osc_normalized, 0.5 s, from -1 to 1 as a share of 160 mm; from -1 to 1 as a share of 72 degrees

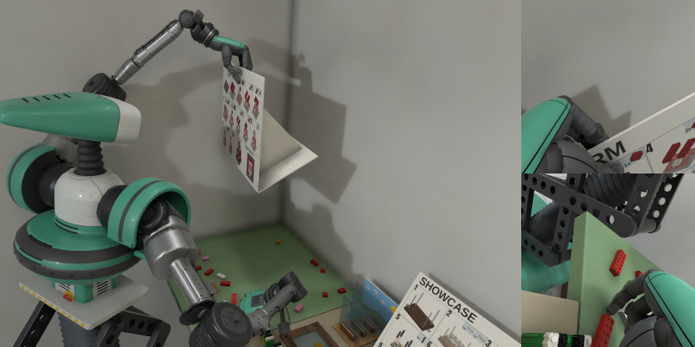R 253 -347 14, 31 17 -94, -48 88 0, 34, tips 13 13 124, 14 80 125, 7 45 63, -10 41 56, -22 42 51. L 453 -162 674, -10 -39 -92, -69 69 -22, 0, tips 15 -35 124, 21 -48 125, 5 -46 123, -12 -45 120, -28 -49 109. Base. Camera -543 -844 878, 79 48 -38, 53 -85 3

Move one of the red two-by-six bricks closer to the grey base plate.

[0.005, -0.002, 0.069, -0.001, 0.004, -0.019, 0.21, 0.000, -0.009, -0.001, -0.001, 0.008, -0.001, 0.000, 0.000, 0.000, 0.000, 0.000, 0.000, 0.000, 0.000, 0.000, 0.000, 0.000, 0.000, 0.000, 0.000, 0.000, 1.00, 0.000, 0.000, 0.000, 0.000, 0.000, 0.000, 0.000, 0.000, 0.000, 0.000, 0.000, 0.000, 0.000, 0.000, 0.000, 0.000, 0.000, 0.000]
